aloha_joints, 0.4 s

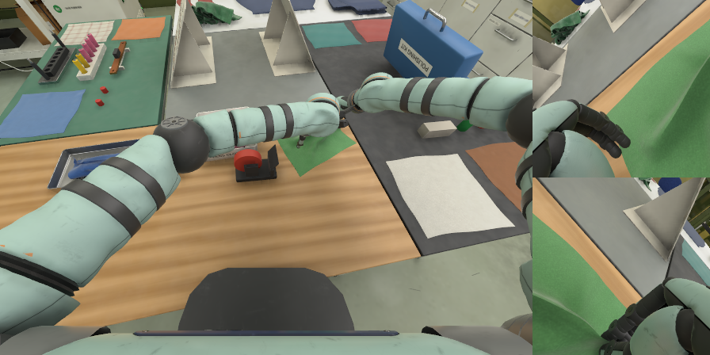R joints 88 53 -101 72 84 -33 49, 659 -239 862, 1 0 -100, 98 22 1, 0, tips 13 31 105, 18 40 105, 5 40 105. L joints 86 3 -74 58 74 -106 132, 561 -92 875, -1 0 -100, -92 -40 1, 38, tips 13 -14 104, 17 -65 105, 3 -64 105. Torso joints 241. Base. Head 0 52. Camera 134 -2 1351, 51 0 -86, 0 -100 0
[1.501, 0.051, -1.294, 1.010, 1.286, -1.856, 2.297, 0.47, 0.013, -0.014, 0.104, 0.017, -0.065, 0.105, 0.003, -0.064, 0.105, 1.531, 0.932, -1.765, 1.254, 1.473, -0.574, 0.851, 0.00, 0.013, 0.031, 0.105, 0.018, 0.040, 0.105, 0.005, 0.040, 0.105, 0.241, 0.000, 0.000, 0.000, -0.001, 0.900]

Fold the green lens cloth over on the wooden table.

[1.501, 0.052, -1.295, 0.996, 1.278, -1.839, 2.280, 0.47, 0.013, -0.014, 0.104, 0.017, -0.065, 0.105, 0.004, -0.064, 0.105, 1.531, 0.931, -1.764, 1.253, 1.473, -0.573, 0.850, 0.00, 0.015, 0.055, 0.094, 0.016, 0.026, 0.098, 0.004, 0.033, 0.102, 0.241, 0.000, 0.000, 0.000, 0.000, 0.899]
